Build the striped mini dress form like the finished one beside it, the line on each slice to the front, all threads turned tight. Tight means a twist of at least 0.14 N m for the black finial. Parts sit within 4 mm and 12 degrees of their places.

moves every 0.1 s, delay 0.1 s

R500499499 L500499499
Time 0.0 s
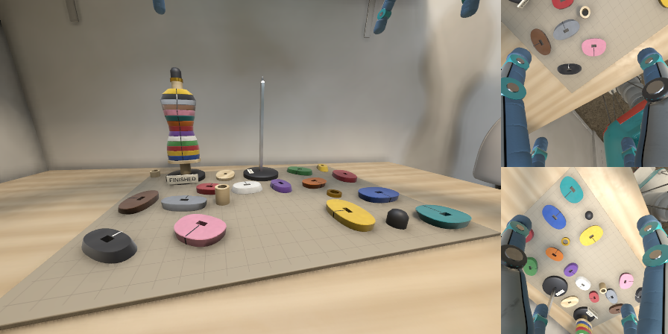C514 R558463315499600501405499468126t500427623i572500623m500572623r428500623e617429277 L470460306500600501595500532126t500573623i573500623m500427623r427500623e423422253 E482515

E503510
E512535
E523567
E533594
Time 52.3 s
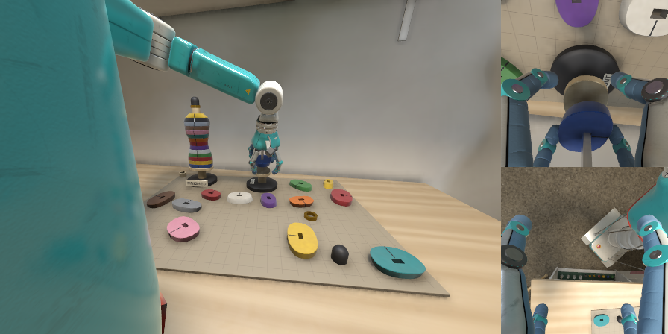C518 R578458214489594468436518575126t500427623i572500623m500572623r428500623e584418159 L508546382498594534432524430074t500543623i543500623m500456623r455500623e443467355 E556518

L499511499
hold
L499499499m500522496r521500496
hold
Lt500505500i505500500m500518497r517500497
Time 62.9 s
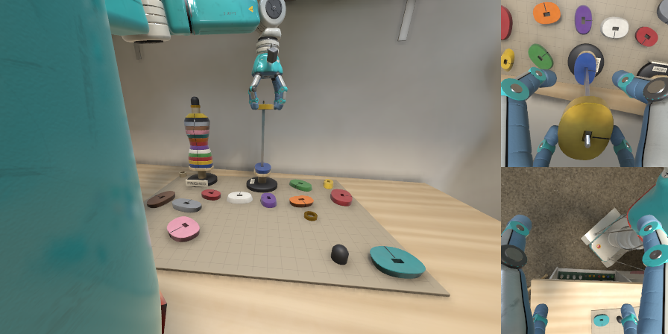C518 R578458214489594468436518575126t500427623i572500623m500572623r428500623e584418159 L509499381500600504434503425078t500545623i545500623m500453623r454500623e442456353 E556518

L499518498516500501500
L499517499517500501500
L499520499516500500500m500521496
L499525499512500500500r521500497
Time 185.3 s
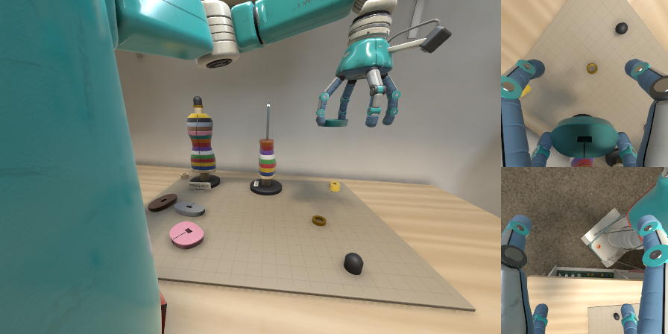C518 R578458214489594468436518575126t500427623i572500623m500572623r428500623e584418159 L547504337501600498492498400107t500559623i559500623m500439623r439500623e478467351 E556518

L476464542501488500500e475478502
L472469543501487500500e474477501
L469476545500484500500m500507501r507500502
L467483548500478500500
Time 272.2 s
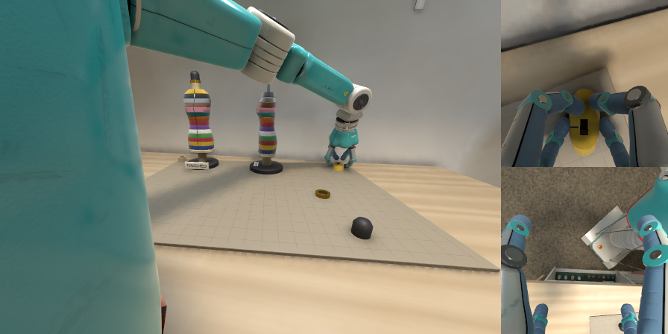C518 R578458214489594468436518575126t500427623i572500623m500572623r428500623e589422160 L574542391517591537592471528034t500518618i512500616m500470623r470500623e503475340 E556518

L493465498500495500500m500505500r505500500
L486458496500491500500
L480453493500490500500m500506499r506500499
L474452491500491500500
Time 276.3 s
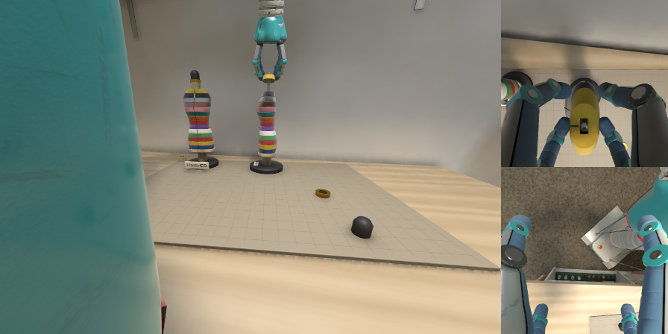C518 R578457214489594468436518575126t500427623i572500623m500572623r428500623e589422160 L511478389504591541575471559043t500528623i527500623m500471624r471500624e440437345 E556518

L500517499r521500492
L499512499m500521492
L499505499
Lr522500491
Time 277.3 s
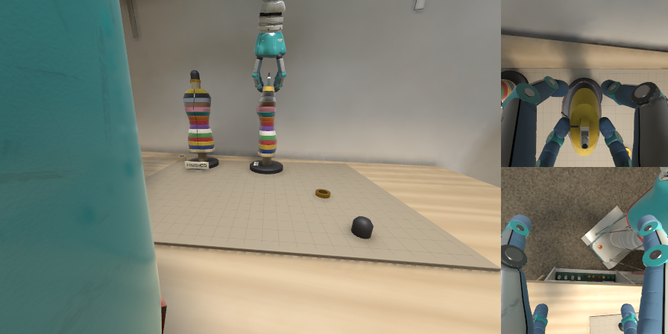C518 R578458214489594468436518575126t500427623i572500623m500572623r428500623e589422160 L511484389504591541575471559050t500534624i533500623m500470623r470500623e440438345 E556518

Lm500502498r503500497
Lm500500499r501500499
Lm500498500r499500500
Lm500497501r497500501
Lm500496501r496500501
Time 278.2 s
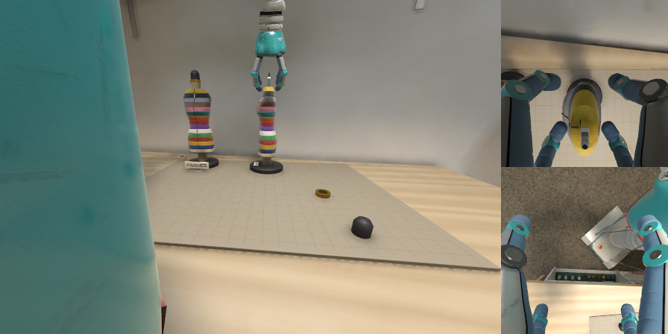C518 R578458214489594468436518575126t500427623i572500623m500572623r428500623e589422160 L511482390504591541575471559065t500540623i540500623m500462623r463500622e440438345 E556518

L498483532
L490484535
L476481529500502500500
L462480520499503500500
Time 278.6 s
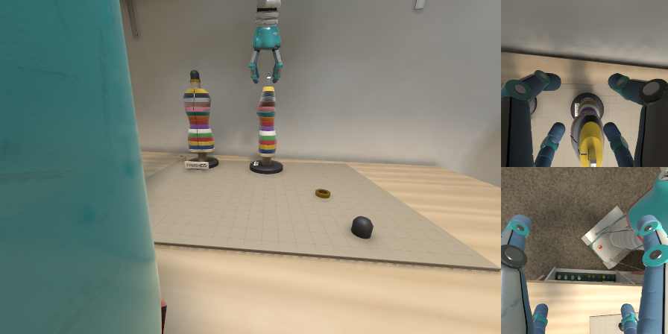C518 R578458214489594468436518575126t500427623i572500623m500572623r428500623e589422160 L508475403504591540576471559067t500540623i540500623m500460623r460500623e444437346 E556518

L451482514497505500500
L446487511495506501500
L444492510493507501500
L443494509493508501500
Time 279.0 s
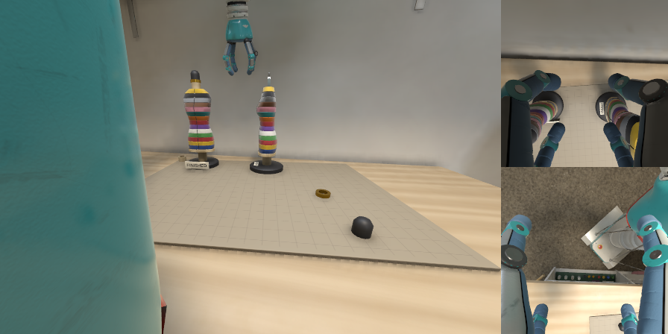C518 R578458214489594468436518575126t500427623i572500623m500572623r428500623e589422160 L484468410507594533581476553067t500540623i540500623m500460623r460500623e431442345 E556518

L442495508493508502500
L443495508493508503500
L443496508492508503500
L443501508492508503500
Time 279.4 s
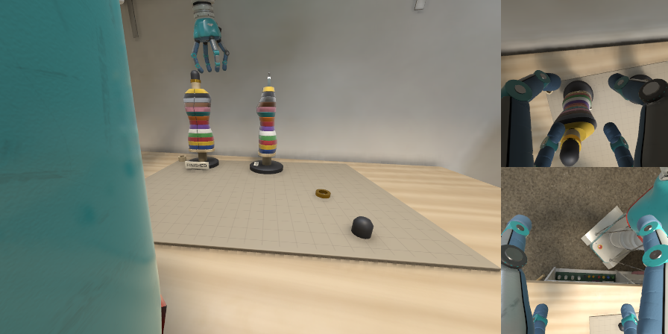C518 R578457214489594468436518575126t500427623i572500623m500572623r428500623e590422160 L461467412507597522587483546068t500540623i540500623m500459623r460500623e425445344 E556518

L443508507492508504500
L446518505493508504500
L453530502493508504500
L462541499494507503500
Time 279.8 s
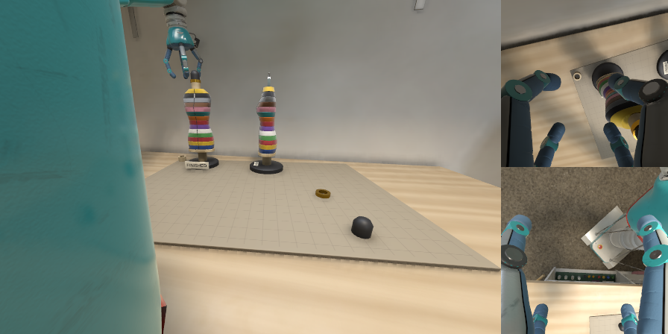C518 R578458214489594468436518575126t500427623i572500623m500572623r428500623e589422160 L437473414505599510593492537068t500540623i540500623m500459623r460500623e422447344 E556518

L473549497495505503500
L483554495496504502500
L492555493497503501500
L497556492498502501500
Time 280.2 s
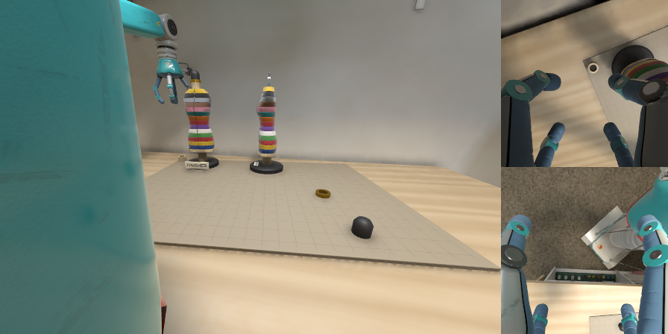C518 R578457214489594468436518575126t500427623i572500623m500572623r428500623e590422160 L427496413501600502595499530068t500540623i540500623m500459623r460500623e414454342 E556518

L501556492
L505555492500501500500
L507552492
L507544492
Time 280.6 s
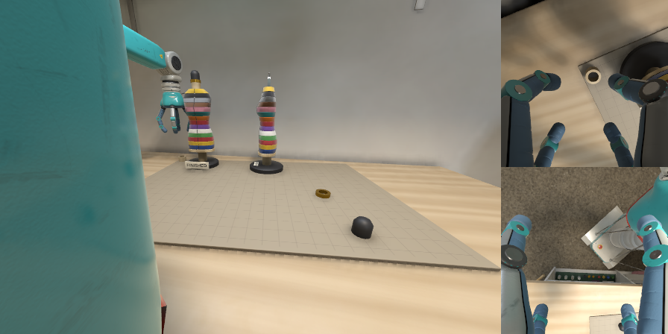C518 R578457214489594468436518575126t500427623i572500623m500572623r428500623e590422160 L428521409500600500596500528068t500540623i540500623m500459623r460500623e409458340 E556518

L506533494499500500500
L504521496
L502508498
hold
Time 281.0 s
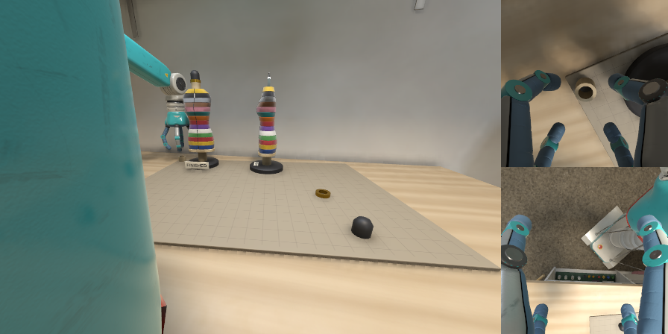C518 R578458214489594468436518575126t500427623i572500623m500572623r428500623e589422160 L430534407499600499596501528068t500540623i540500623m500459623r460500623e411458341 E556518

hold
hold
hold
L499511498t500496500i497500500m500503500r503500500
L498522497t500488500i488500500m500512500r511500500
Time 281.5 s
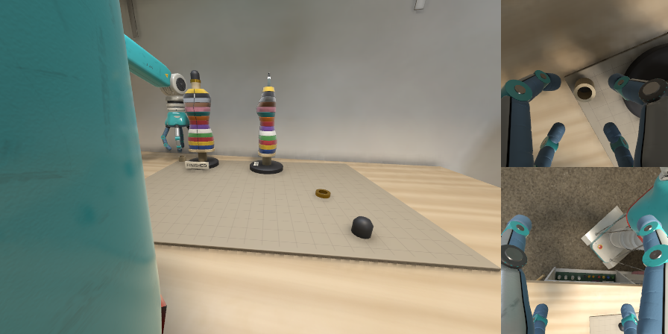C518 R578458214489594468436518575126t500427623i572500623m500572623r428500623e589422160 L431534407500600499596500528068t500540623i540500623m500459623r460500623e411458342 E556518

L499523498t500488500m500512500r512500500
L499519499501500500500i488500500m500512500r512500500
L499510499t500494500i495500500m500506500r505500500
L499503499t500498500i499500500m500501500r501500500
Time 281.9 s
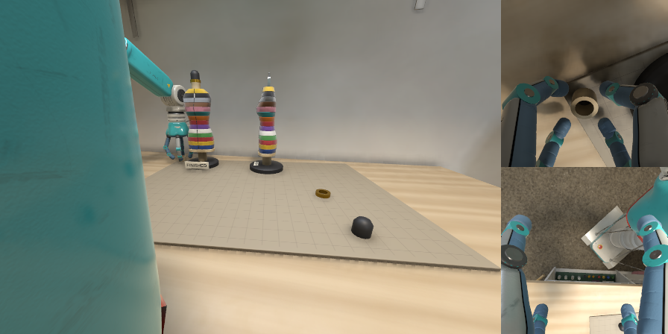C518 R578458214489594468436518575126t500427623i572500623m500572623r428500623e589422160 L430544407500600500596500527045t500529623i529500623m500471623r471500623e414459344 E556518

Lt500494498i494500498m500506498r506500498
Lt500499500i498500500m500502500r502500500
Lt500496499i495500499m500505499r504500499
Lt500498501i499500501m500502501r501500501
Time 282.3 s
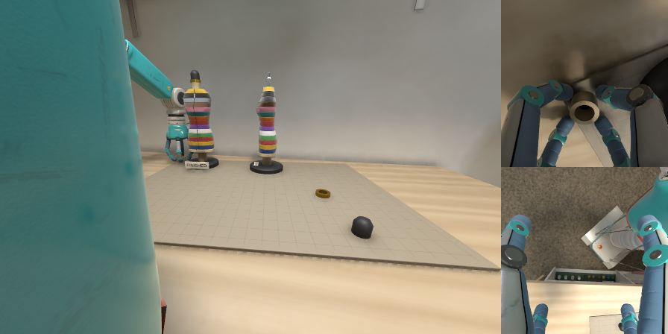C518 R578458214489594468436518575126t500427623i572500623m500572623r428500623e589422160 L430545406500600500596500527035t500524623i524500622m500476623r476500622e414459344 E556518

Lt500496501i496500501m500504501r503500501
Lt500496501m500504501r503500501
Li495500500m500504500r505500500
Lt500496498i495500498m500506498r505500498
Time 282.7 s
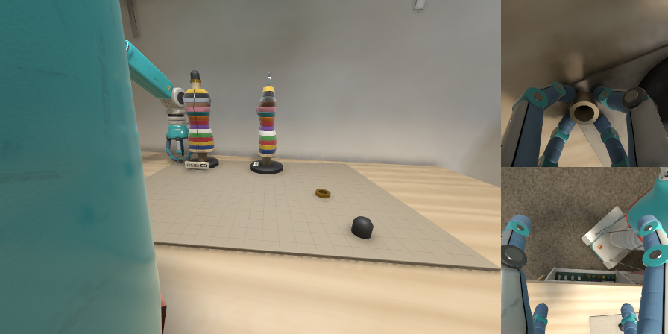C518 R578458214489594468436518575126t500427623i572500623m500572623r428500623e589422160 L430545406500600500596500527029t500520624i522500624m500478624r478500623e414459344 E556518

L500496500t500492497i490500496m500511496r510500496
L500484500t500494497i493500497m500508496r506500497
L499469499m500508497r506500498
L498454499t500496498i495500498m500506497r504500498
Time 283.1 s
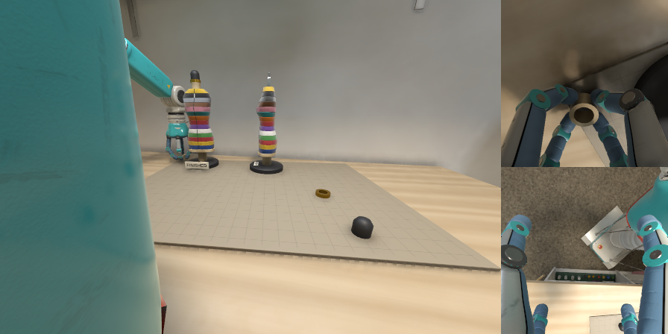C518 R578458214489594468436518575126t500427623i572500623m500572623r428500623e589422160 L430542407500600500596500527023t500518623i519500623m500481623r482500622e413458343 E556518

L497444500r504500499
L496440501t500495498i493500497m500508497r505500498
L495439501t500494497i492500496m500510496r508500497
L495439501t500493497i490500496m500511495r509500496
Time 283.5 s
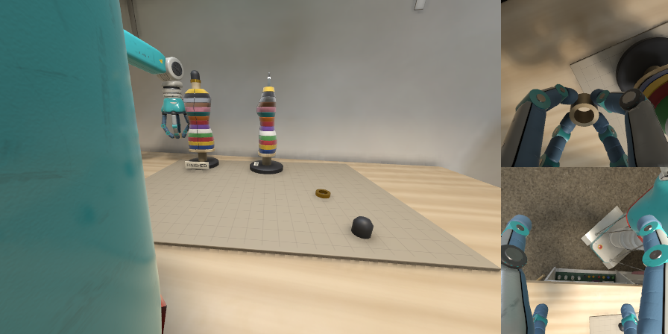C518 R578457214489594468436518575126t500427623i572500623m500572623r428500623e590422160 L429520407500600501596500528023t500518623i518500623m500481623r481500622e407458338 E556518

L496439500t500492497m500512495r510500496
L500439500i490500496
L503443500
L506457500t500493497m500511495r508500496
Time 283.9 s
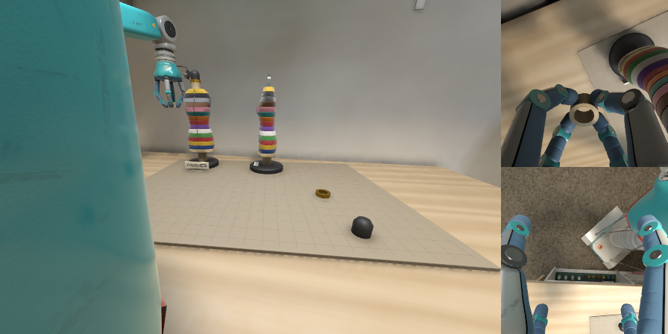C518 R578458214489594468436518575126t500427623i572500623m500572623r428500623e590422160 L428490407500600500596500528022t500517623i518500623m500482623r482500622e410454340 E556518

L508473500t500494497i492500497m500509496r507500497
L509479500t500495498i493500498m500508497r506500498
L509480500500499500500t500497499i496500499m500505498r503500499
L509480500
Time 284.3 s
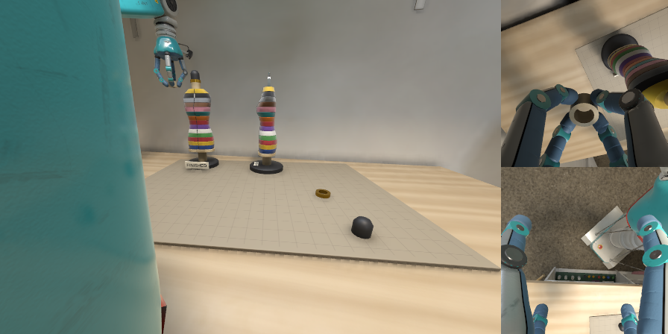C518 R578458214489594468436518575126t500427623i572500623m500572623r428500623e590422160 L431479407500600500596500528023t500518623i518500623m500481623r482500622e415452342 E556518

L519478499500499500500e517487504
L536474498500498500500e525479504
L552473497500497500500e532475504
L558484495501496501500i497500498m500505498r503500499e529481504
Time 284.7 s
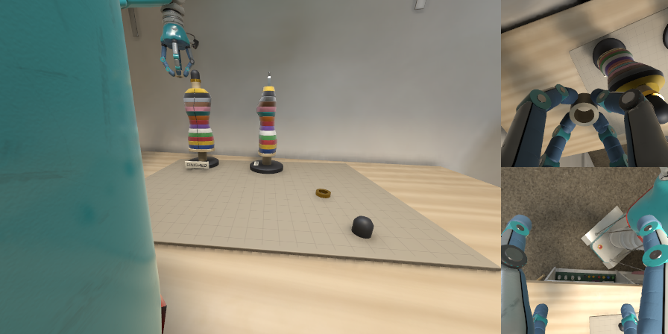C518 R578457214489594468437518575126t500427623i572500623m500572623r428500623e590422160 L440470407500600500595500530023t500518623i519500623m500481623r481500623e423447344 E556518

L558497493500496500500m500504498r502500499
L557501489500497499500t500497499m500504499
L557501483500497499500r503500499
L555502478500496500500i496500498m500505498
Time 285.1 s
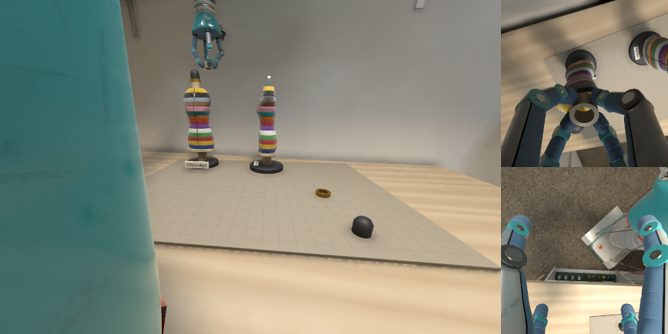C518 R578457214489594468436518575126t500427623i572500623m500572623r428500623e589422160 L466466404500600500594500535024t500518623i519500623m500481623r481500623e434441345 E556518

L554502474500496500500i496500499m500506498
L551503471500497499500t500496498
L549503469500497499500
L545503469499497500500e518491498
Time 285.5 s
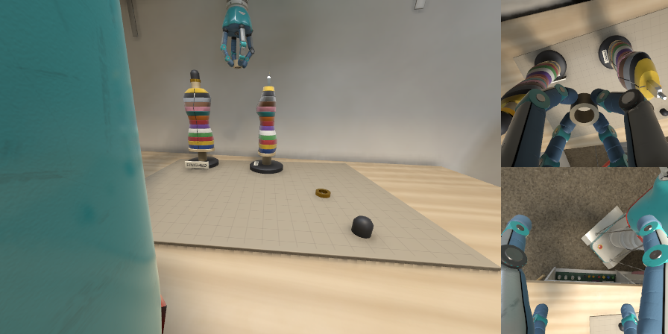C518 R578457214489594468436518575126t500427623i572500623m500572623r428500623e589422160 L493468392500600501591500540023t500518623i519500623m500481623r481500623e443438346 E556518

L538502472499498500500
L528501478500498499500
L516501486
L506499494
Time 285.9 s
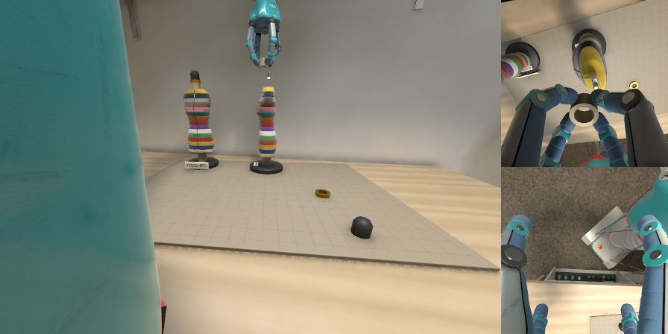C518 R578458214489594468436518575126t500427623i572500623m500572623r428500623e589422160 L508470381500600500590500544023t500518623i519500623m500481623r481500623e449436345 E556518

hold
hold
L499499500
hold
L499499500
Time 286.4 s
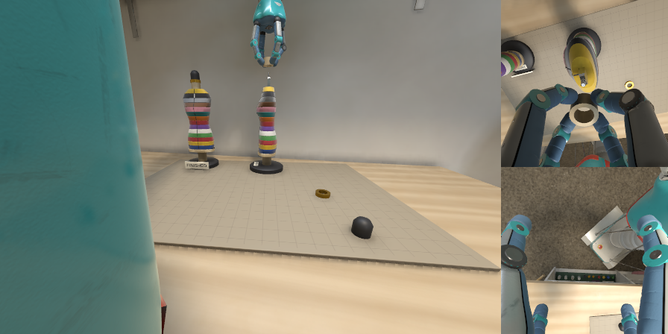C518 R578458214489594468436518575126t500427623i572500623m500572623r428500623e589422160 L509470380500600500590500544023t500518623i519500623m500481623r481500623e449436345 E556518

L500500503
L501502507500500501500
L502503508
L502502507
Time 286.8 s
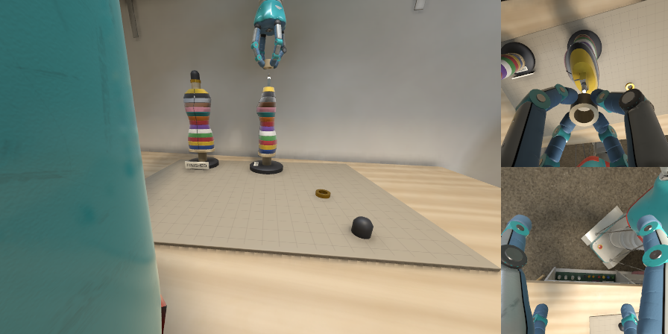C518 R578458214489594468436518575126t500427623i572500623m500572623r428500623e589422160 L510471383499600500590501544023t500518623i519500623m500481623r481500623e451436346 E556518

L501501504
L500502502
L499506501
L499511500
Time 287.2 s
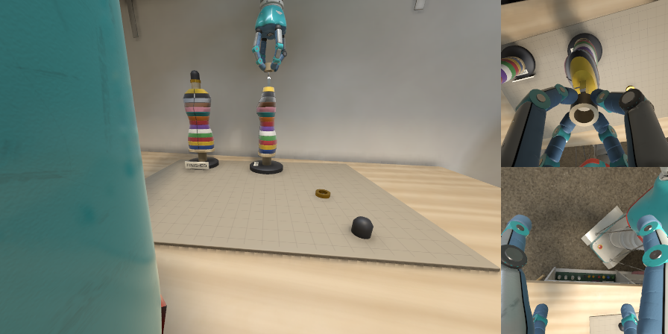C518 R578458214489594468436518575126t500427623i572500623m500572623r428500623e589422160 L511472384499600500590501543023t500518623i519500623m500481623r481500623e452437346 E556518

L499513499
L499513499
L499515499
L499517500
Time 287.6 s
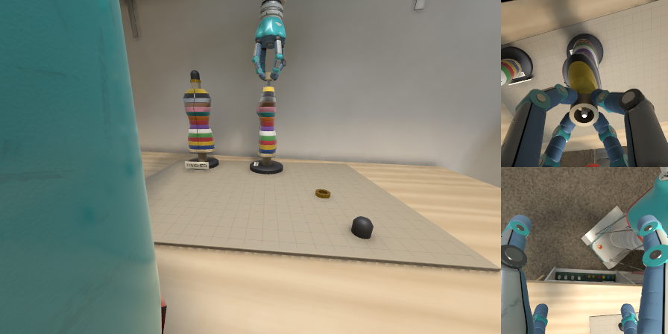C518 R578458214489594468436518575126t500427623i572500623m500572623r428500623e589422160 L510479384499600500590501543023t500518623i519500623m500481623r481500623e450438347 E556518

L499510500
hold
L500499499
hold
hold
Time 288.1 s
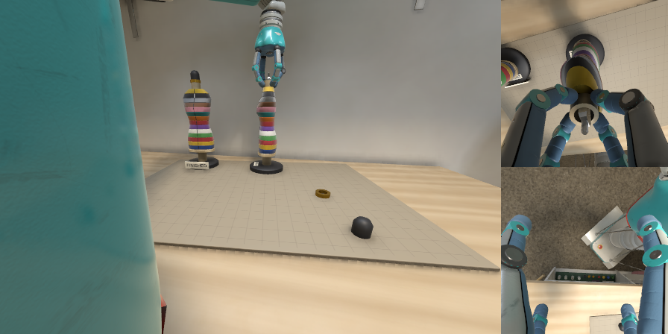C518 R578458214489594468436518575126t500427623i572500623m500572623r428500623e589422160 L510483384499600500590501544023t500518623i519500623m500481623r481500623e449440348 E556518

hold
Lt500499499i498500499m500503499r502500499
Lt500501500i499500500m500501500r501500500
Lt500501500i502500500m500498500r498500500
Lt500502500i503500500m500497500r497500500
Lt500504500i504500500m500495500r496500500
Lt500507500i507500500m500492500r493500500
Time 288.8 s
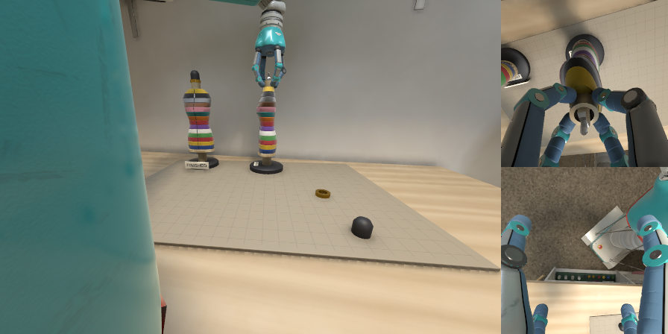C518 R578458214489594468436518575126t500427623i572500623m500572623r428500623e589422160 L511483384499600500590501543029t500521623i521500623m500478623r479500623e449440348 E556518

Lt500506500m500494500r495500500
Lr496500500
Lm500499500
L499498500
L499490500
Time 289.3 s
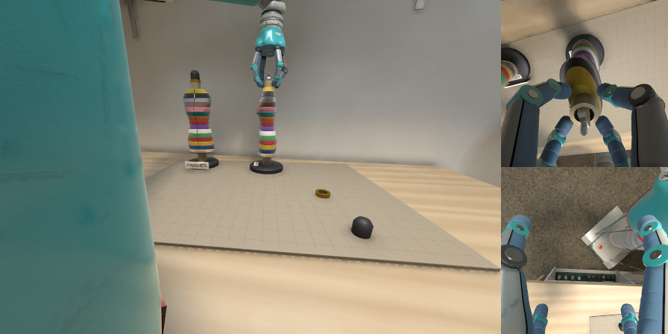C518 R578458214489594468436518575126t500427623i572500623m500572623r428500623e589422160 L511483384499600500590501543041t500527623i527500623m500473623r473500623e449440348 E556518

L499476500
L502467497500499500500
L505465494500498500500e513486492
L512473489500497500500
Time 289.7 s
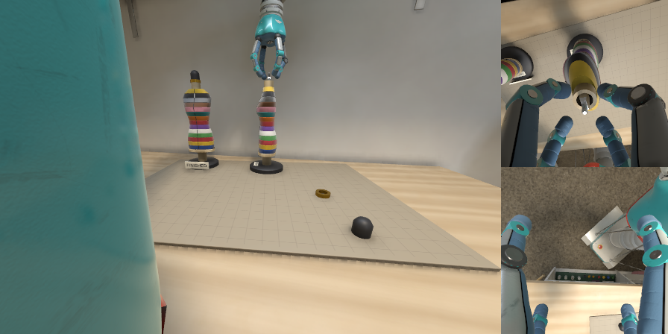C518 R578458214489594468436518575126t500427623i572500623m500572623r428500623e589422160 L511475384499600500590501544041t500527623i527500623m500473623r473500623e451438347 E556518

L519486481500495500500
L525504475500495500500
L529521470500496500500
L527535468
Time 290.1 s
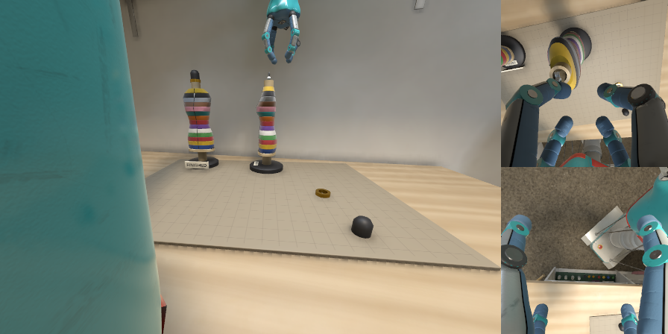C518 R578457214489594468436518575126t500427623i572500623m500572623r428500623e589422160 L519469377500600500587500549041t500527623i527500623m500473623r473500623e457434344 E556518

L522543468
L516546469
L513548470e504507504
L511549471e507506503
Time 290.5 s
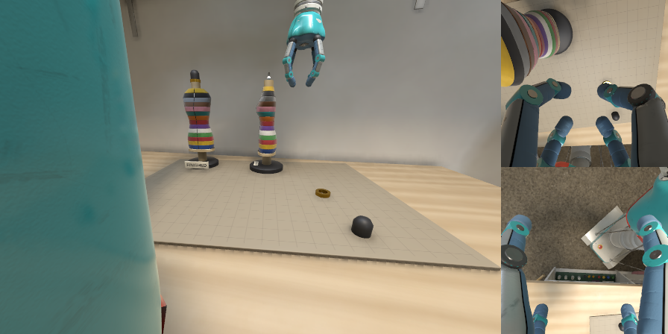C518 R578457214489594468436518575126t500427623i572500623m500572623r428500623e589422160 L529487363499600500586501551041t500527623i527500623m500473623r473500623e460437346 E556518

L510550471
L509550471
L508549471
L508548472500499499500
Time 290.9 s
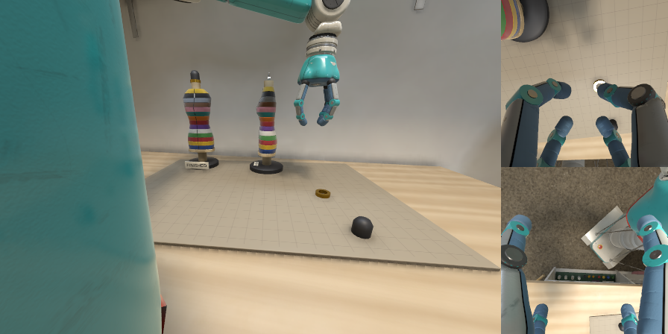C518 R578458214489594468436518575126t500427623i572500623m500572623r428500623e589422160 L535510350499600500586500551041t500527623i527500623m500473623r473500623e464441348 E556518

L507546474
L506539478e521510499
L504530483
L502517489500500500500
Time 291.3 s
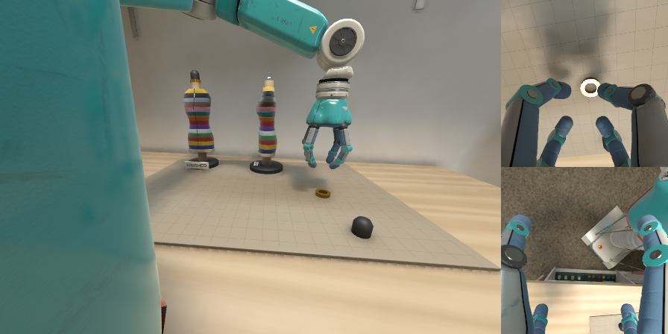C518 R578457214489594468436518575126t500427623i572500623m500572623r428500623e589422160 L538530339500600500586500552041t500527623i527500623m500473623r473500623e473446348 E556518

L500507495
hold
hold
hold
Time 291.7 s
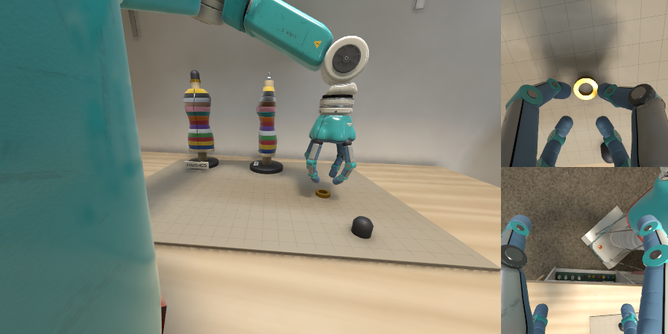C518 R578457214489594468436518575126t500427623i572500623m500572623r428500623e589422160 L539535336500600500586500552041t500527623i527500623m500473623r473500623e476448348 E556518

L500509500
L501519501
L501522501
L500517500
